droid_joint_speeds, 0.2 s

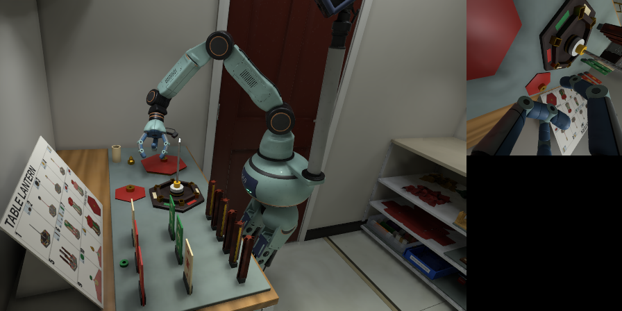R joints 27 38 101 52 62 -138, 493 -67 114, 17 66 -73, 20 71 68, 53, tips 0 28 103, 32 19 147, -33 19 147. Torso joints 310. Base. Camera 663 1006 626, -40 -82 -40, -92 38 13

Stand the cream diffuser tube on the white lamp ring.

[0.27, 0.08, -0.13, 0.38, -0.29, 0.33, 0.63, 0.000, 0.000, 0.000, 0.000, 0.000, 0.000, 0.000, 0.000, 0.000, 0.000, 0.000, 0.000, 0.00]
